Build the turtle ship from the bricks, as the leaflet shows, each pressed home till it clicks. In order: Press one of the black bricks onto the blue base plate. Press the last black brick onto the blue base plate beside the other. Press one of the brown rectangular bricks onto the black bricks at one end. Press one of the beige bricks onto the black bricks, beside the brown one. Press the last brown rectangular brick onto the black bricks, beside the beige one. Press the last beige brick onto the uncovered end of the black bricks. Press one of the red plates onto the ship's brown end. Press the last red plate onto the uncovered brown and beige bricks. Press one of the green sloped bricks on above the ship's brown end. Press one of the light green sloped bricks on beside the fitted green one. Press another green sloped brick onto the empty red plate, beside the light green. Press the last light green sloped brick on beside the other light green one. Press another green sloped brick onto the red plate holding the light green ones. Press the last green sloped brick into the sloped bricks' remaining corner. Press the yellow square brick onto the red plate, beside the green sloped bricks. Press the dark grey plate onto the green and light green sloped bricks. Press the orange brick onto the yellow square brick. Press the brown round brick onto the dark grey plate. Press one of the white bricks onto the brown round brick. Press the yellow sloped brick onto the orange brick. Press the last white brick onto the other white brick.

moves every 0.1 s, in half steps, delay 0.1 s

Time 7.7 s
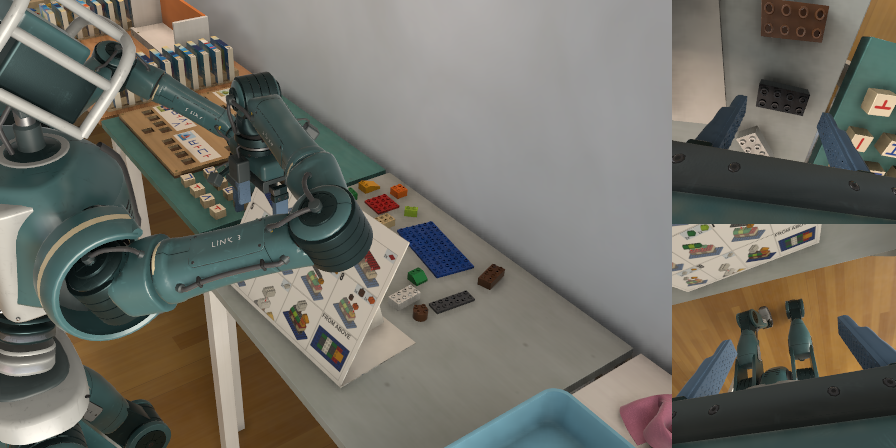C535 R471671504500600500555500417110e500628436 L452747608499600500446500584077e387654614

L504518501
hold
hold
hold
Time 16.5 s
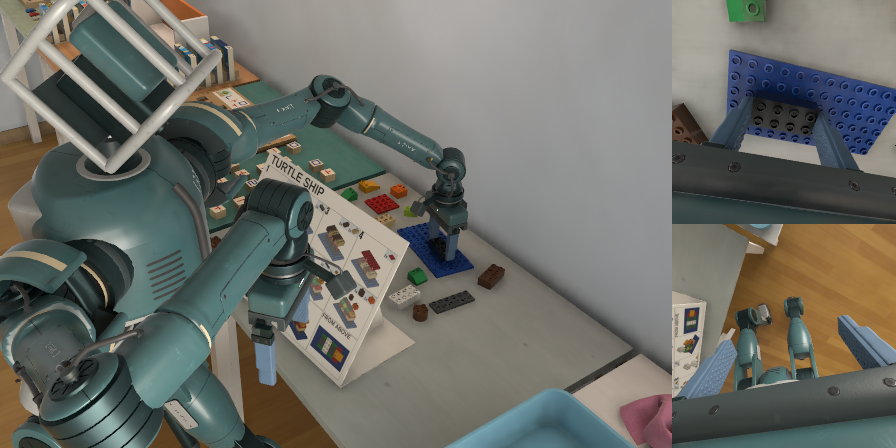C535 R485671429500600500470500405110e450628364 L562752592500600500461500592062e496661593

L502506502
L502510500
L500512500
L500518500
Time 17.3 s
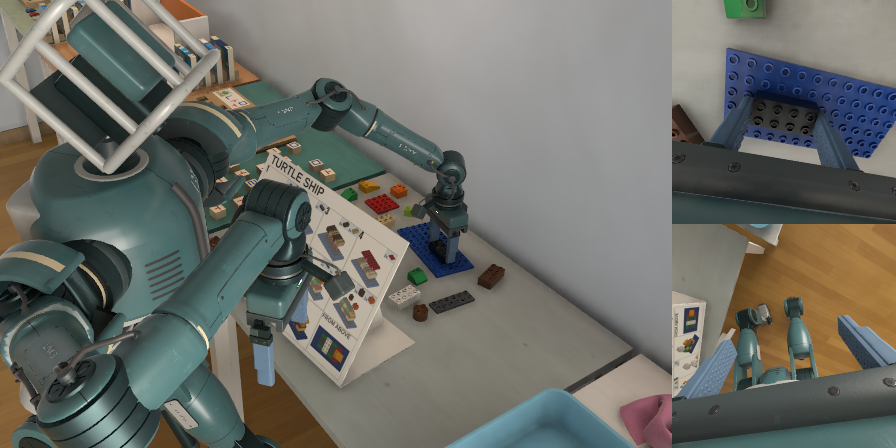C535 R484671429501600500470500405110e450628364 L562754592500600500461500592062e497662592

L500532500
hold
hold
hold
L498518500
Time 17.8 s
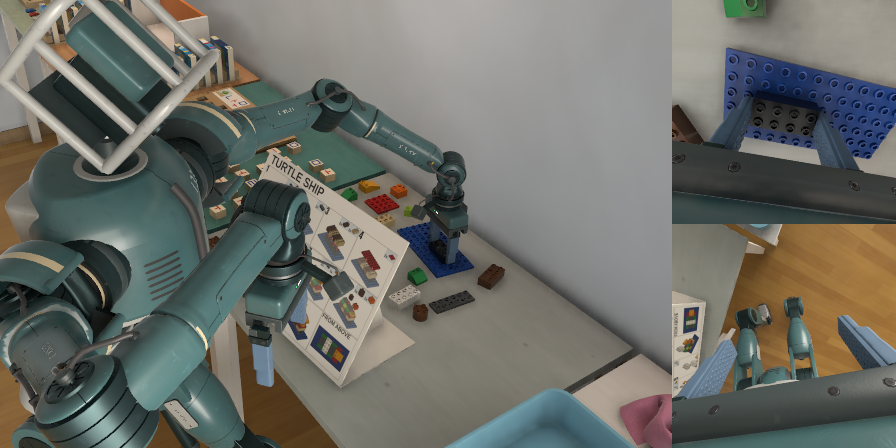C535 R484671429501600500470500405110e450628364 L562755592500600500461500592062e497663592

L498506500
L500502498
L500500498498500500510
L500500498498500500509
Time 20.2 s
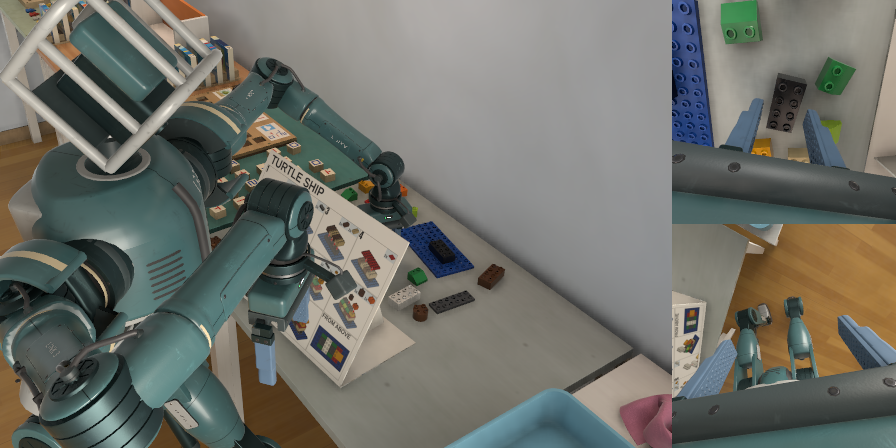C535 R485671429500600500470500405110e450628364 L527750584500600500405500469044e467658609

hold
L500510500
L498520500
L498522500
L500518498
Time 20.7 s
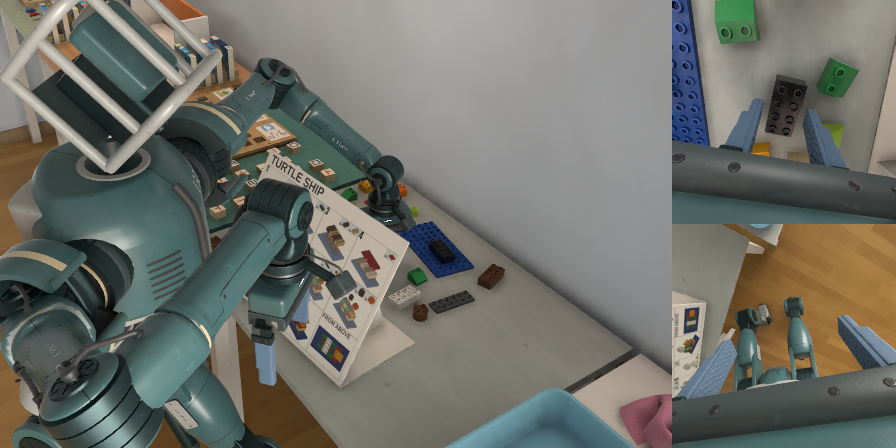C535 R485671429500600500470500405110e450628364 L527753584500600500405500469044e468658609

L500514498
L500510500
hold
hold
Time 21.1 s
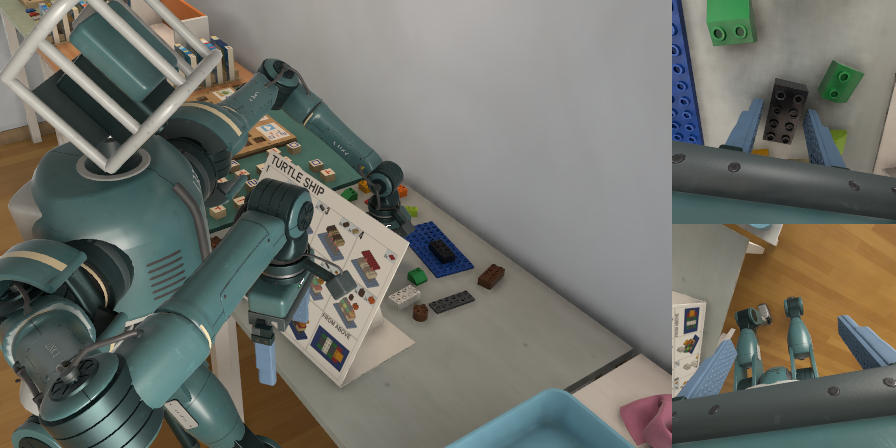C535 R485671429500600500470500405110e450628364 L527755583500600500405500469044e469659608

L500500500500500500473
hold
hold
hold
hold
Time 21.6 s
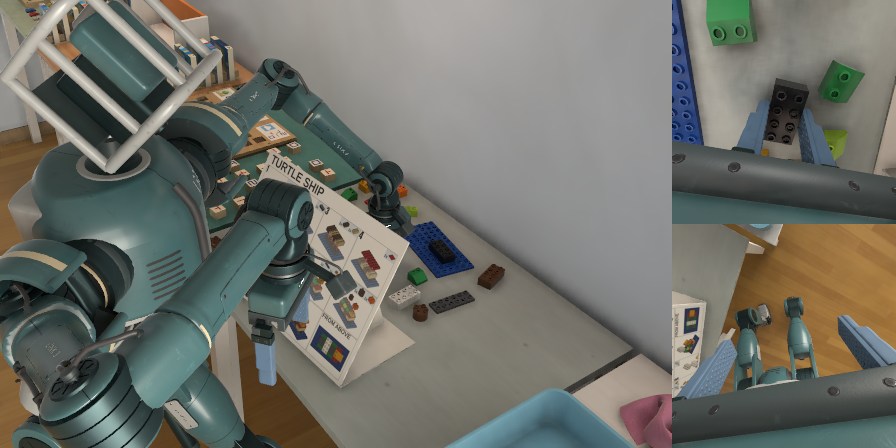C535 R485671429500600500470500405110e450628364 L527756584500600500405500469031e469659608

hold
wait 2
L505486505
L515472511
L537454531500498500500
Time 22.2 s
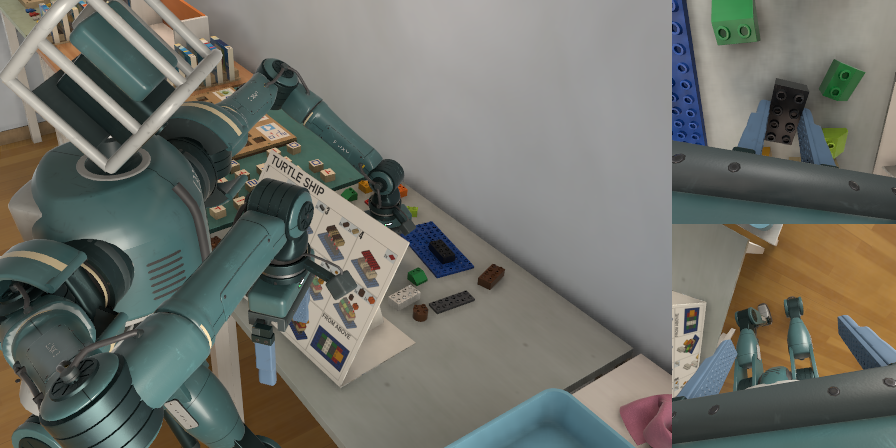C535 R485671429500600500470500405110e450628364 L528753585500600500405500469030e469658608

L557444549500496500500
L567444557500494502500
L570450559500492500500
L572478558500494500500
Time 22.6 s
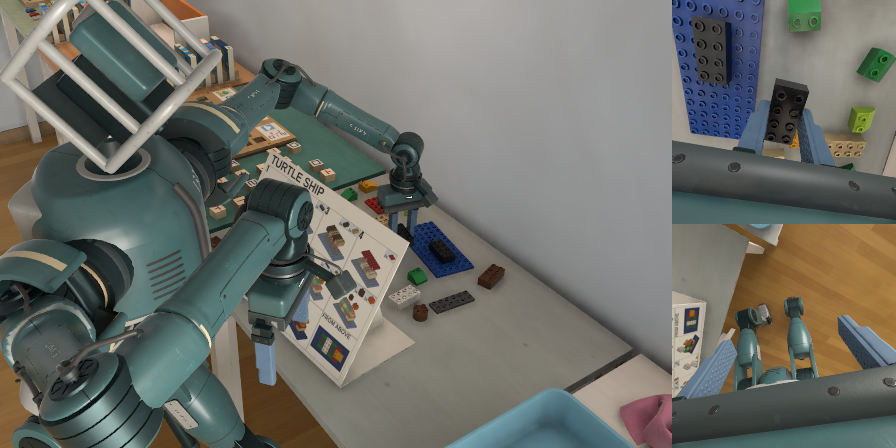C535 R485671429500600500470500405110e450628364 L540742594500600499406499466030e471658608

L572504560500494500500
L559522547502494500500
L540528533502494500500
L520524518
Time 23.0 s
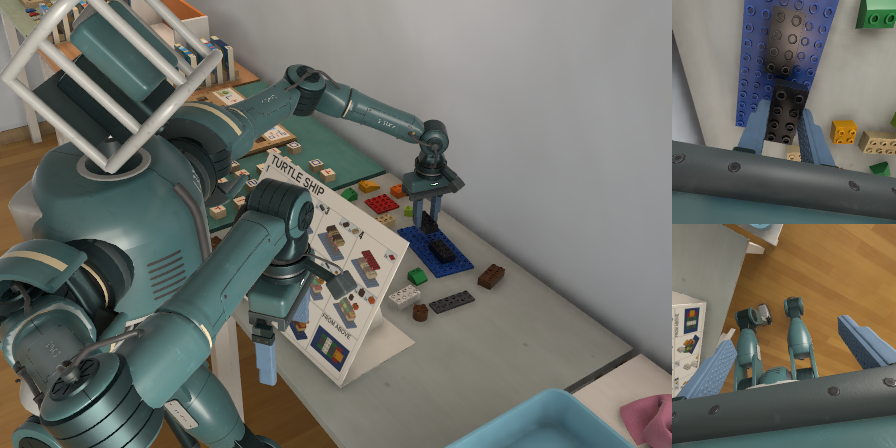C535 R485671429500600500470500405110e450628364 L554743605499600499408499462030e483659602

L506518507
L500510502
hold
hold
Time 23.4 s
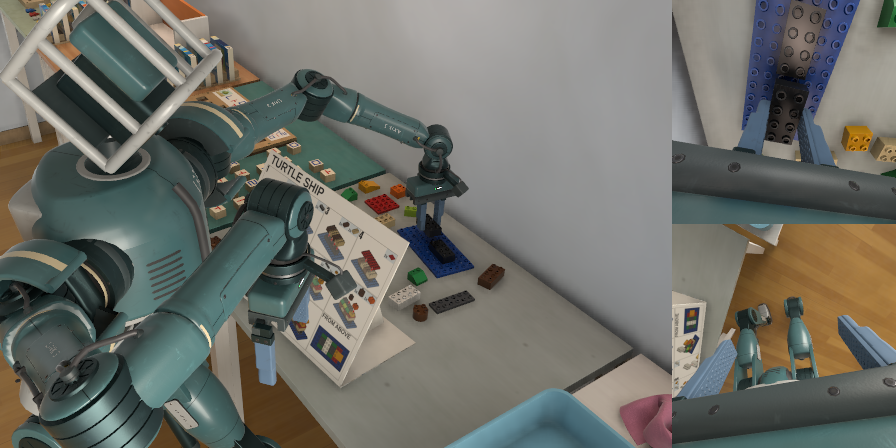C535 R485671429500600500470500405110e450628364 L555747607500600500408500461030e487660599

hold
L500504500
L500508502
L500514502
L500520500
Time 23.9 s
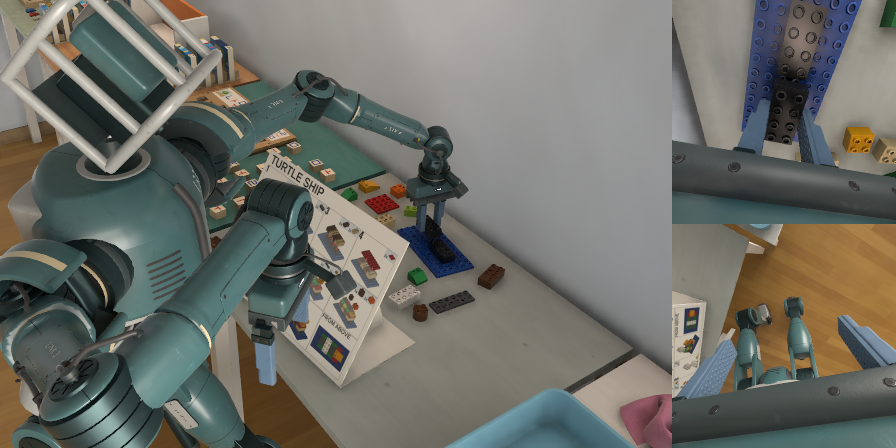C535 R485671429500600500470500405110e450628364 L555748607500600500408500461030e488661599

L500522500
L500520500
L502512498
L501506496
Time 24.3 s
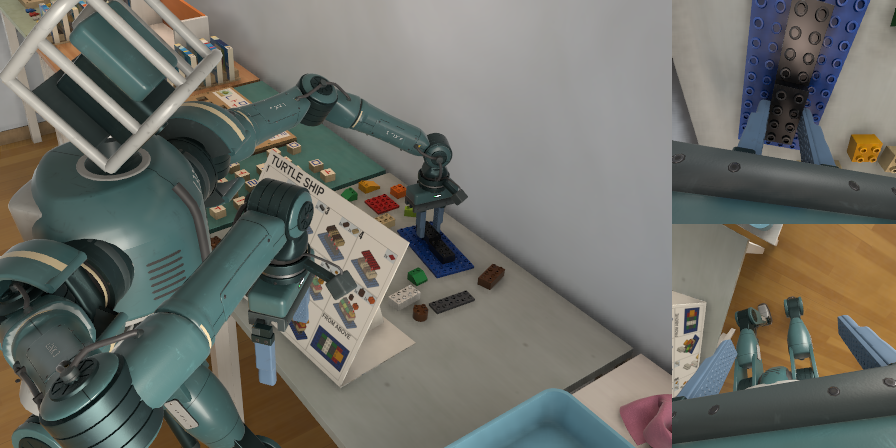C535 R485671429500600500470500405110e450628364 L556752607500600500408500461030e490662598

L502504498
L500504500
L500504500
L500504500e503494497
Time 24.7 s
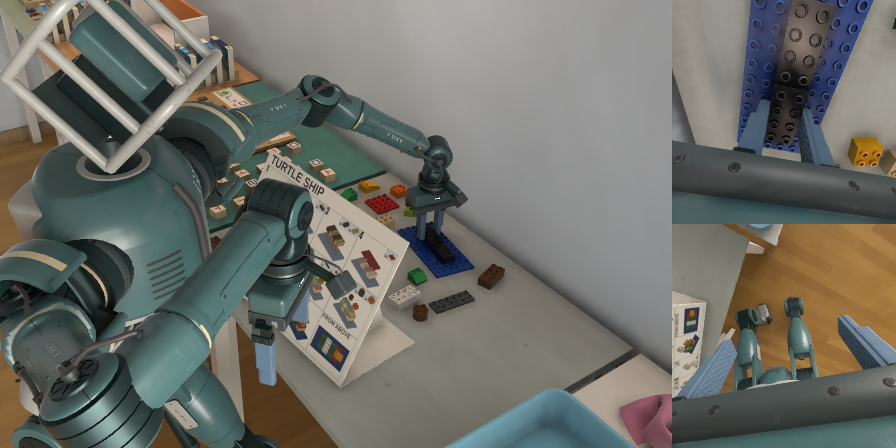C535 R485671429500600500470500405110e450628364 L556753607500600500408500461030e490663597

L500508500
L500514500
L500520500
L500524500
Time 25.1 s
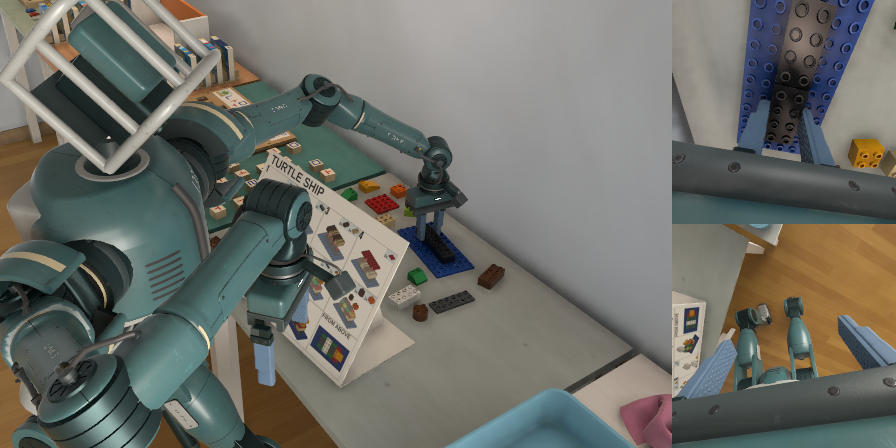C535 R484671429501600500470500405110e450628364 L556753607500600500408500461030e491662597

L500528500
L500532500
L500532500
L500534500
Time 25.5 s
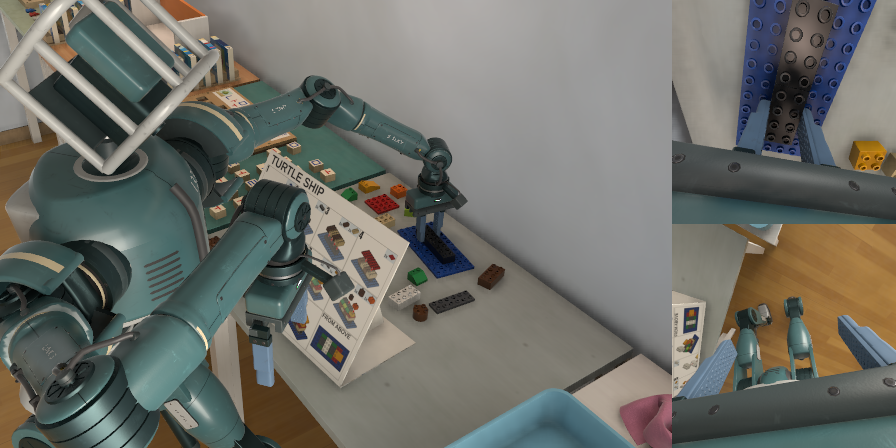C535 R484671429501600500470500405110e450628364 L556754607500600500408500461031e492663596

hold
hold
L500518500
L500508500
L500502500
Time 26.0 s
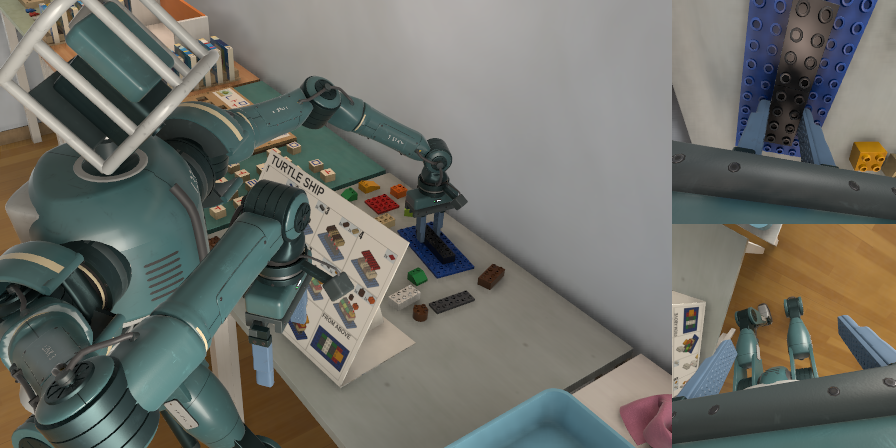C535 R484671429500600500470500405110e450628364 L556755607500600500408500460030e491663597

L500500500500500500510
L500500500500500500509
hold
hold
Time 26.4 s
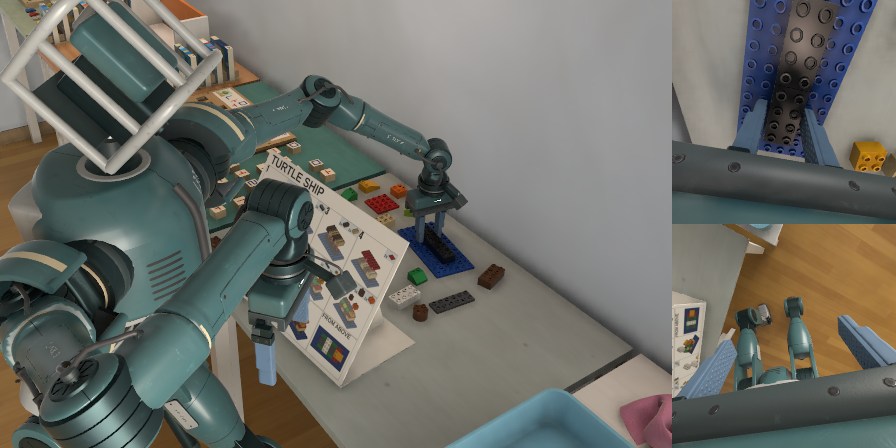C535 R485671429500600500470500405110e450628364 L556754607500600500408500460039e491663597

L500498500
L500486500
L500472500
L500468500498494500500
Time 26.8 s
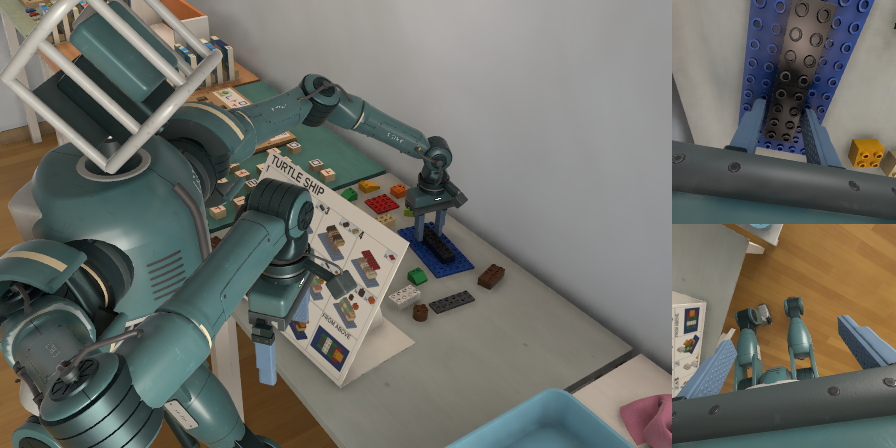C535 R485671429500600500470500405110e450628364 L556752607500600500408500461039e490662598

L498472500498482500505
L500484498498460498500
L502492498495438497500
L503496497495420495500
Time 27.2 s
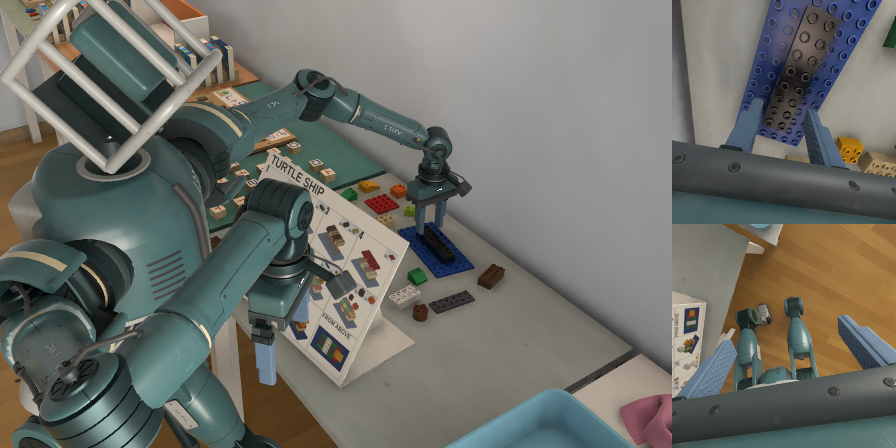C535 R485671429500600500470500405110e450628364 L556748607501600498418500442044e488660599

L503498497495412495500
L502498498497408495500
L502498500499406494500
L503498497498404492500
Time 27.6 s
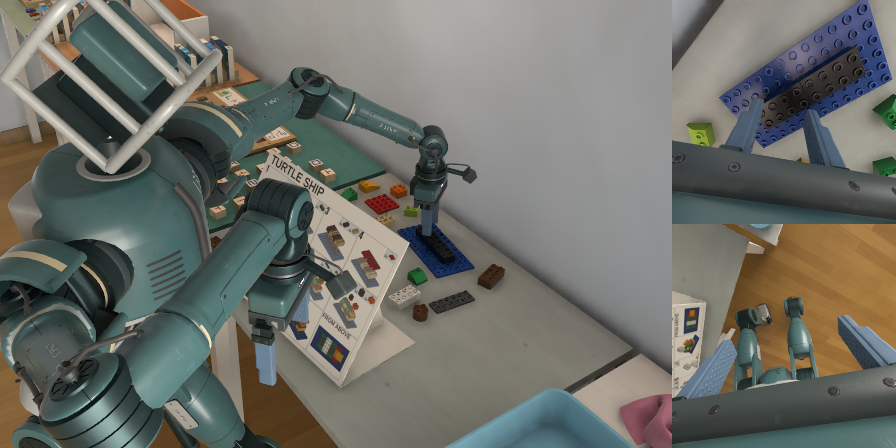C535 R485671429500600500470500405110e450628364 L556747606506600498470500405044e485660601

L503498497498406492500
L503498497501406494500e497488505
L503498497503406493500
L503496495503414493500
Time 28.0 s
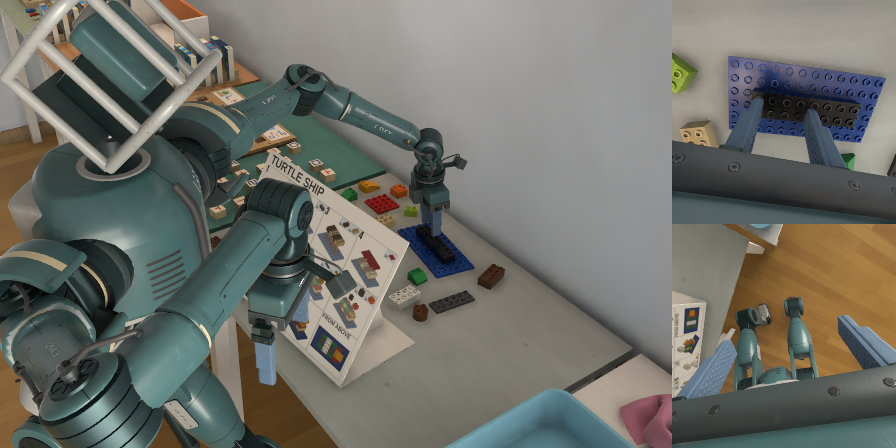C535 R485671429500600500470500405110e450628364 L557746606511599505538500408044e483659602

L503498495503424495500
L512494487502448498500
L521490475500470500500
L545486452
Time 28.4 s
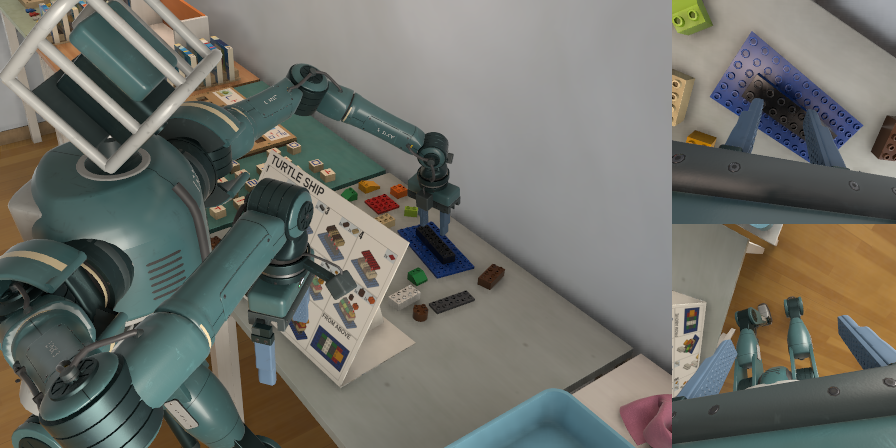C535 R485671429500600500470500405110e450628364 L559745603510599512576500435044e485658601

L568486424
L581492409500500500500
L581500407
L576510412
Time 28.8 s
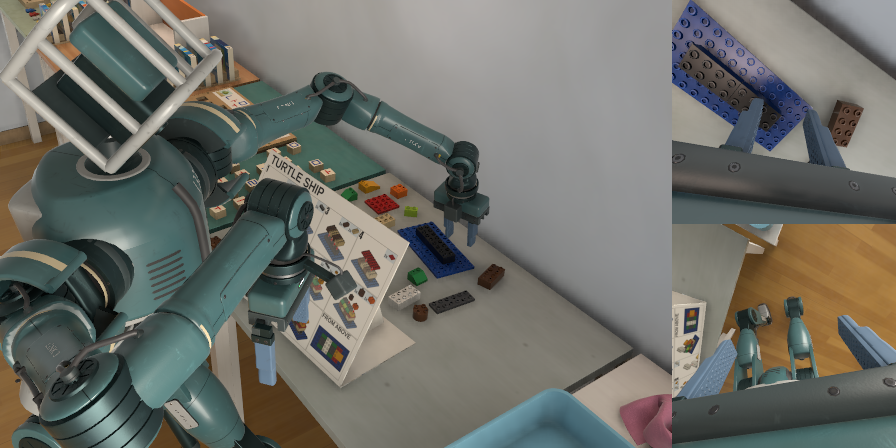C535 R485671429500600500470500405110e450628364 L575743585509599512579500438044e502659588

L565518423
L548522445
L530524467
L516520486
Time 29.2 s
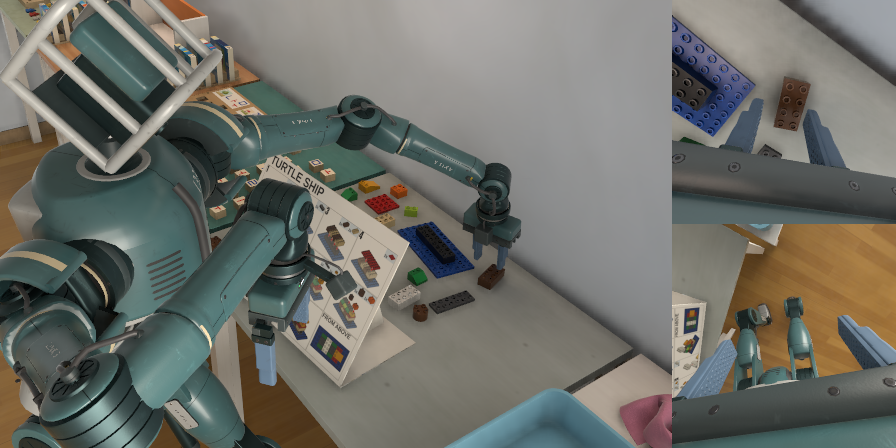C535 R485671429500600500470500405110e450628364 L585747573509599512579500438044e511663575

L505514495
hold
L500502500
hold
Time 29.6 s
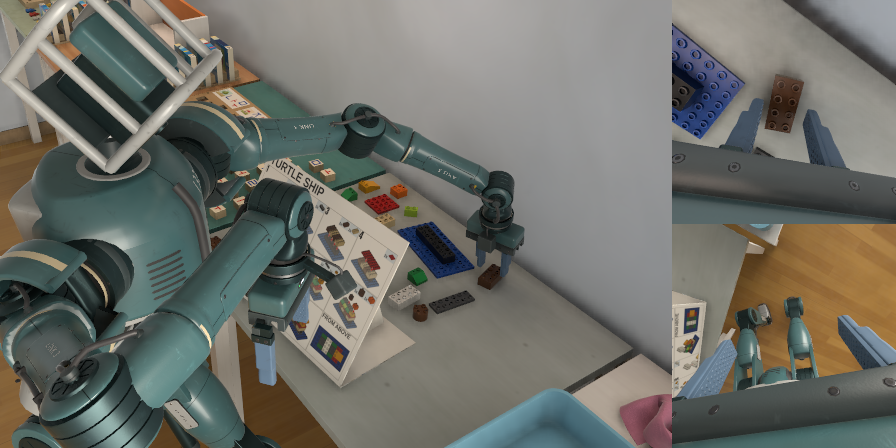C535 R485671429500600500470500405110e450628364 L587750572510599512578500438044e512666572

hold
L500512500
L500522502
L500524502
L500518500
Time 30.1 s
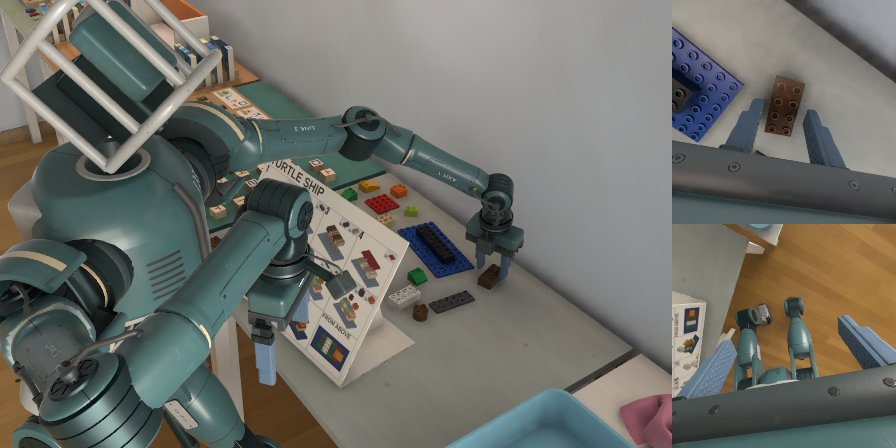C535 R485671429500600500470500405110e450628364 L587753572510599512578500438044e513668570

L500514500
L500510502
L500506500
L500502500
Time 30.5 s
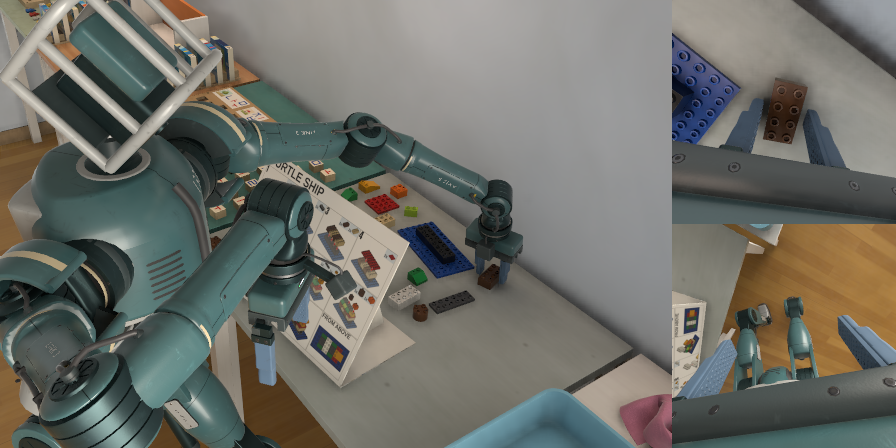C535 R485671429500600500470500405110e450628364 L587755572510599512578500438044e513669569

hold
L500500500500500500473
hold
hold
